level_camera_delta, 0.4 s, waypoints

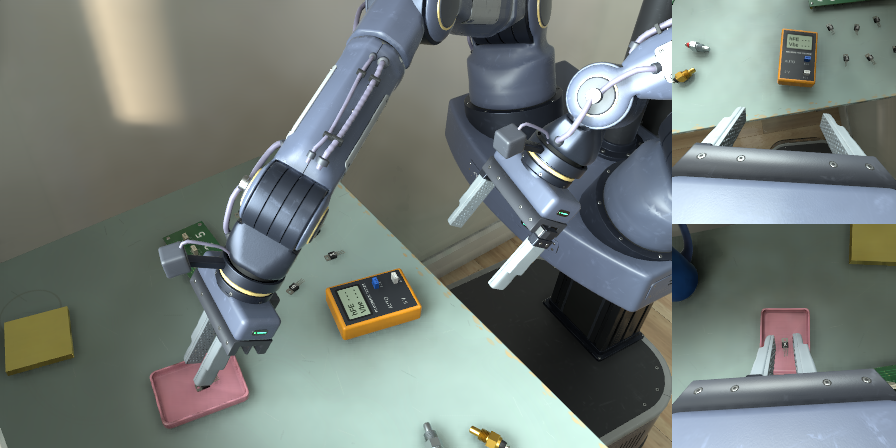R -155 665 439, -46 86 -25, -47 0 88, 22. L 168 618 572, -50 85 -17, -33 0 94, 96. Camera 1511, 0 71 70, 100 1 0

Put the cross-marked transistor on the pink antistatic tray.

R506436503500500500500 L500500500500500500500
